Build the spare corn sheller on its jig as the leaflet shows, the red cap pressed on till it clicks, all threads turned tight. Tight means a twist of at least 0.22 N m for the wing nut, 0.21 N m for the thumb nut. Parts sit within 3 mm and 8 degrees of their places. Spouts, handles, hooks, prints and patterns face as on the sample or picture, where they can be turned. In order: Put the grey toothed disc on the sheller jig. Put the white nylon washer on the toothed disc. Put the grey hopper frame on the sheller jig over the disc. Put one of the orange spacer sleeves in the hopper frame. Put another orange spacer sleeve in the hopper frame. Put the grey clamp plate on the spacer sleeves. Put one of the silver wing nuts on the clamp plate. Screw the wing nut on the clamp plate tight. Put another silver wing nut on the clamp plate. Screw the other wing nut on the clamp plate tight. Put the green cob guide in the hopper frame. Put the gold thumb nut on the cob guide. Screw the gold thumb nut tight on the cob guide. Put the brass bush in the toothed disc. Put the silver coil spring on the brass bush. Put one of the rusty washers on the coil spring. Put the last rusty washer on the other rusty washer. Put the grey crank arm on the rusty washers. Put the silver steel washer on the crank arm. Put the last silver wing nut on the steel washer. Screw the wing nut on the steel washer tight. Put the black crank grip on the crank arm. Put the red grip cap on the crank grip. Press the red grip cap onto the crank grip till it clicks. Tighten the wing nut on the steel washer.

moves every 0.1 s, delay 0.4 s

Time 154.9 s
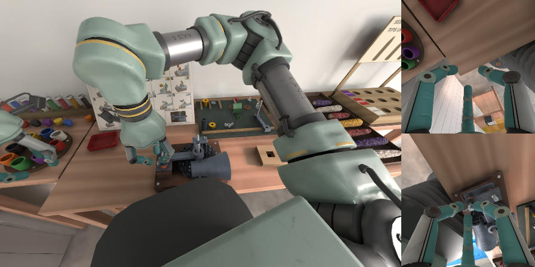C548 R468576298500600500570500572022t500481647i516510647m484509647e526519336 L401569289500600500599500512045t500530646i527485647m474484646e362520231 E478547

R500499504500562500500
R501499504500562500500e498515504
R502499504500562500500
R503500504500561500500
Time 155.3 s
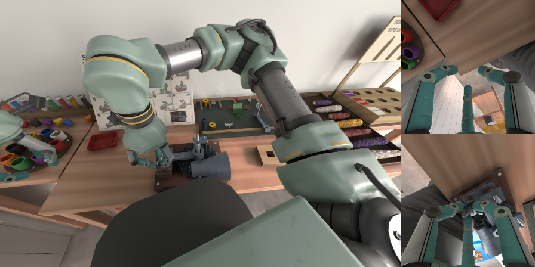C548 R467580298500600500586500551022t500481647i517510647m484509647e526523337 L401569289500600500599500512045t500530646i527485647m474484646e362520231 E478547

R504499504500561500500i499503500
R504499503500561500500m501497499
R505499502500562500500i498505500m502496499
R505500502500558500500i498506500
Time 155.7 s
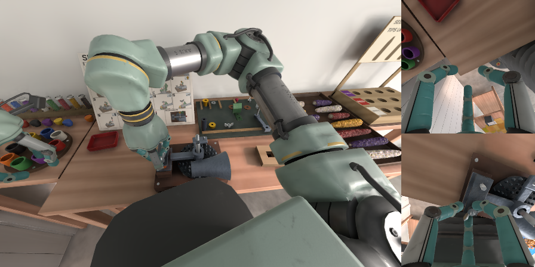C548 R467580300500600500600500491023t500481647i517508647m483511647e525527338 L401569289500600500599500512045t500530646i527485647m474484646e362520231 E478547

R505499501500542500500m503494498
R503499500i498507501m503492498
Ri497512501
R501499499501502500500i497514501m504490497
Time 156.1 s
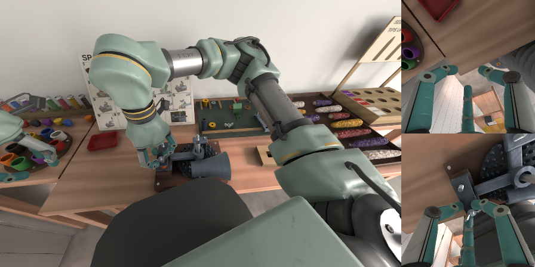C548 R468580301500600500563500422024t500481647i518505646m482513647e526531339 L401569289500600500599500512045t500530646i527485647m474484646e362520231 E478547

Ri497515501m505489497
Ri497516501m505488496
Ri496516501m505487496
R502499499500501500500i496517501m505486496
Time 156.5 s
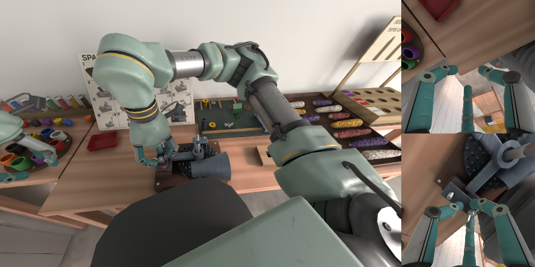C548 R469580302500600499532499405025t500481647i518502645m482516648e526533340 L401569289500600500599500512045t500530646i527485647m474484646e362520231 E478547

R502499499500503500500i497515502m506485496
R502499499500510500500i497516502m506485496
R503499499500517500500m506484495
R503499499500516500500i497517501m507483494
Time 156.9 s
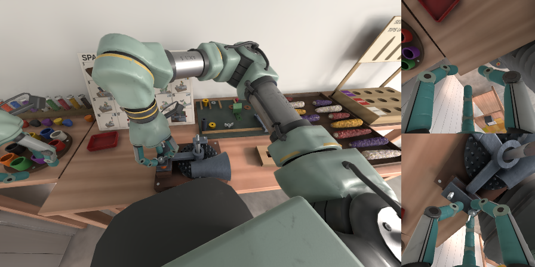C548 R469580302500600500532500405025t500481647i518504646m482515647e526533340 L401569289500600500599500512045t500530646i527485647m474484646e362520231 E478547

Ri496518501m507482494
Rm507481494
R501499499i496519501m507481493
Ri496520501m508480493
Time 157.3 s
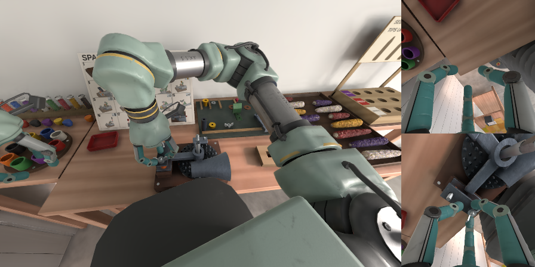C548 R469580302500600500524500403025t500481647i518504646m482514648e526534340 L401569289500600500599500512045t500530646i527485647m474484646e362520231 E478547

Ri496521501
R501499499501506500500i496521501m509479492
R502499499501515500500i496522501
R502499499500518500500i495523500
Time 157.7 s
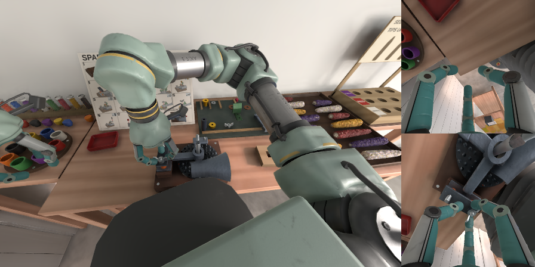C548 R469580302500600500517500401024t500481647i518504646m482513648e526534340 L401569289500600500599500512045t500530646i527485647m474484646e362520231 E478547

R502499499500514500500m509478491e500509502
R502499500i495523500m510479491
hold
hold
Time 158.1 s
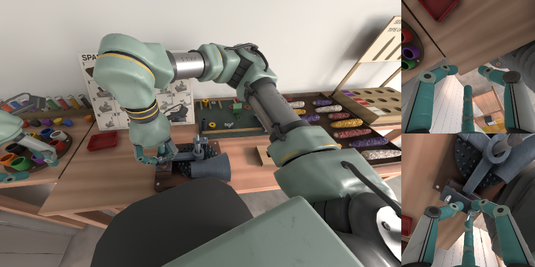C548 R469580302500600500512500401024t500481647i518506646m482513647e526534340 L401569289500600500599500512045t500530646i527485647m474484646e362520231 E478547

Rm511480490
R501499499500499500500t500496500i499524499m508481491
R500499499500483500500t500492500i504527499m503484492
R498499499500465500500i505527499
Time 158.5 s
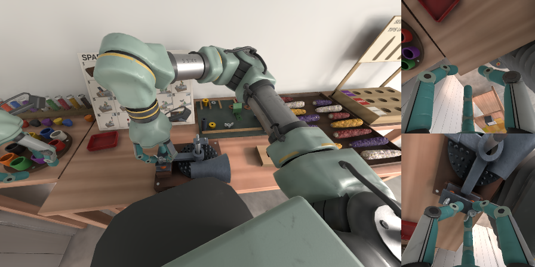C548 R469580302500600500502500400024t500481647i517509647m482511647e526536340 L401569289500600500599500512045t500530646i527485647m474484646e362520231 E478547

R498498498501454500500i506527499m502485492
R498497497500454501500t500498500i506523500m501487494
R498494497500462501500i504518500m500490495
R499490499500471501500i501492502m499494498
R500485500500480500500i499482501m498499500
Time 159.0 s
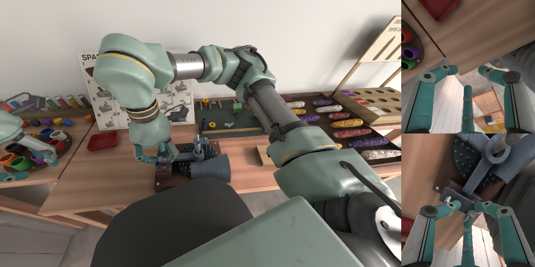C548 R469580302500600500518500402030t500475647i517514645m481509646e526535340 L401569289500600500599500512045t500530646i527485647m474484646e362520231 E478547

R501482499500486500500i498483500m496508504
R501485498i499489500m496513506
R501491498i501493500m497512505
Ri501496500m500510503
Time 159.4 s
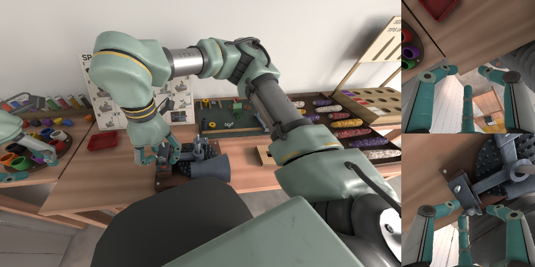C548 R468579301500600500561500421044t500473647i524534646m480497640e526530339 L401569289500600501599500512045t500530646i527485647m474484646e362520232 E478547

hold
hold
R502491501500499500500t500505500i493496500m505498500
R504484504500497500500i491495500
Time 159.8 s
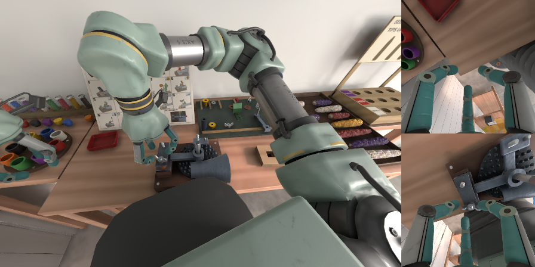C548 R468574301500600500570500429038t500473647i523516647m476508646e526526338 L401569289500600500599500512045t500530646i527485647m474484646e362520231 E478547

R510482514500489500500t500505500i495497500m505497500
R518487527500480500500t500505500i496497500m505497500
R526497541500470501500t500501499i499499499m501499499
R532503550500463501500t500507497i491495496m509495496
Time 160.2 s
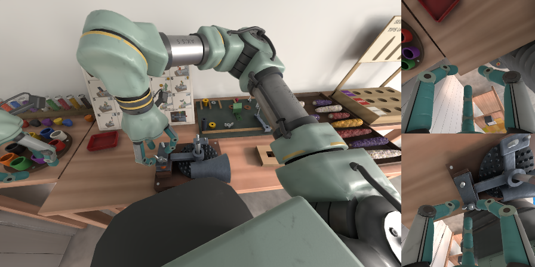C548 R468574301500600500571500429036t500474647i522513647m478513647e526526338 L401569289500600500599500512045t500530646i527485647m474484646e362520231 E478547

R536508553500459500500t500503500i499499500m502499500
R539508553501457500500t500506498i493496497m508495497
R542509550501457500500t500511495i485492492m515491492
R545509548501456500500t500499501i503502501m498501501
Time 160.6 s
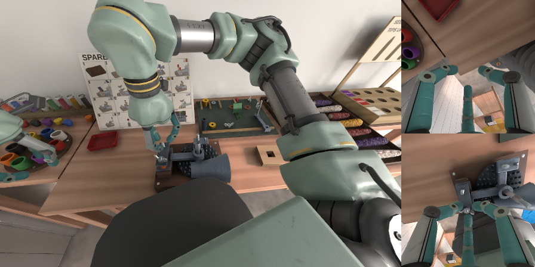C548 R472569309500600500583500444023t500480647i516509647m483510647e535521338 L401569289500600501599500512045t500530646i527485647m474484646e363520232 E478547

R548509545501456500500t500495503
R551509542501455500500i508505504m492505504
R553509538500455500500
R555509535500456500500
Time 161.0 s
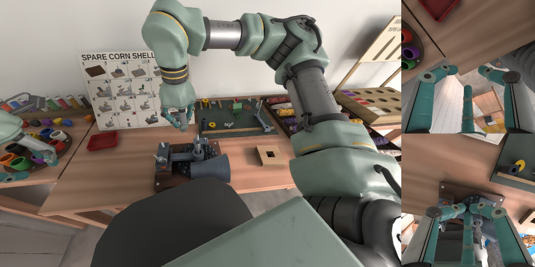C548 R482572324500600499598500482009t500486645i510506644m490506644e553521339 L401569289500600500599500512045t500530646i527485647m474484646e362520231 E478547

R558508531500456500500
R560509528501457500500
R560509525501458500500
R557512522501461500500
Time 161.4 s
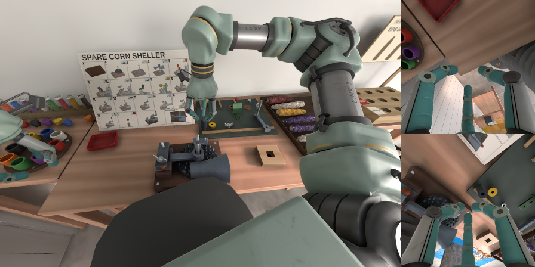C548 R500576341500600500592500538017t500484646i514508646m486508646e571522336 L401569289500600500599500512045t500530646i527485647m474484646e362520231 E478547

R546519517500468499500
R532525511500477499500
R517528506500487499500
R507525502
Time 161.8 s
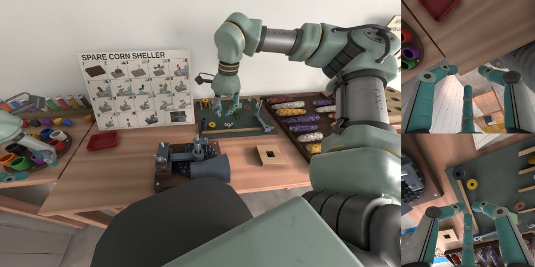C548 R520579352499600500563501578018t500483646i514508646m485508647e587525330 L401569289500600500599500512045t500530646i527485647m474484646e362520231 E478547

R502516500
R501507499
hold
hold
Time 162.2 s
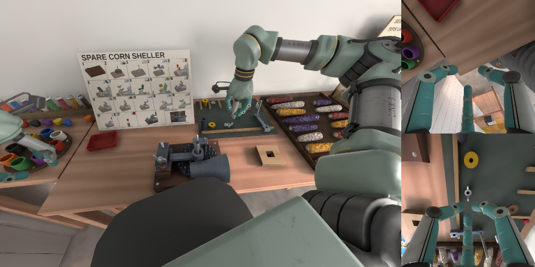C548 R532587357500600499536501593018t500483646i514508646m485508647e596529326 L401569289500600500599500512045t500530646i527485647m474484646e362520231 E478547

hold
hold
hold
hold
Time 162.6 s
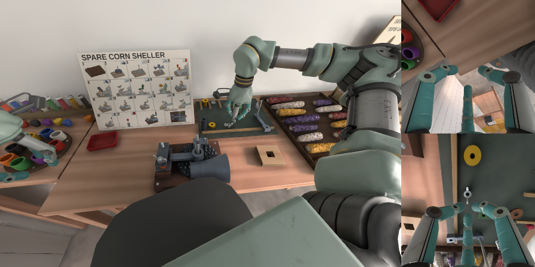C548 R533591357500600499535501594018t500483646i514508646m485508647e597531326 L401569289500600500599500512045t500530646i527485647m474484646e362520231 E478547

hold
R499498499
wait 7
R500507497
R500514497
R501520497
R501519498
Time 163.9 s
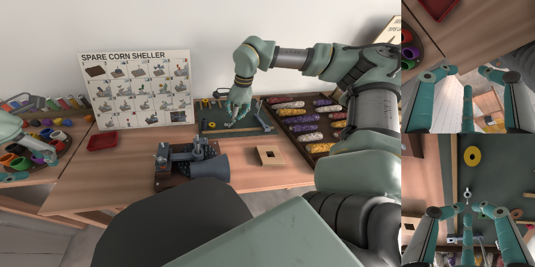C548 R533591357500600499535500594018t500483646i514508646m485508647e596531326 L401569289500600500599500512045t500530646i527485647m474484646e362520231 E478547

R501513498
hold
R500501499501500500500
hold
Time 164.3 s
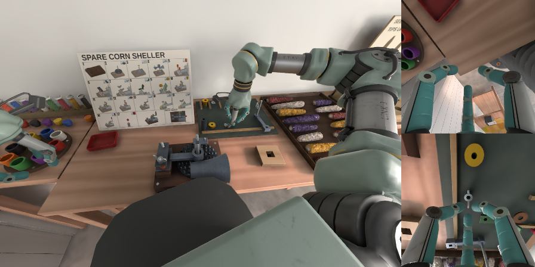C548 R533596357500600499535501594018t500483646i514508646m485508647e597533327 L401569289500600500599500512045t500530646i527485647m474484646e362520231 E478547

hold
R500498499
Rt500504500i496498500m504498500
hold
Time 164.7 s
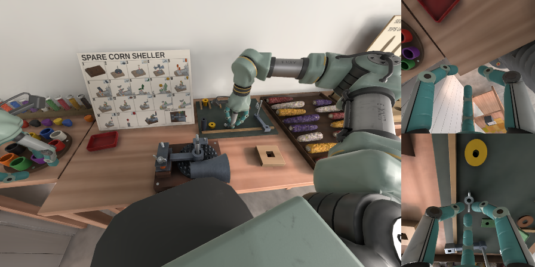C548 R533599356500600500535500594018t500483646i514508646m485508647e597535327 L401569289500600500599500512045t500530646i527485647m474484646e362520231 E478547

Rt500505500i496498500m505498500
Rt500504500i496498500m505497500
Rt500504500i496498500m505497500
Rt500504500i496497500m505497500
Rt500501500i499499500
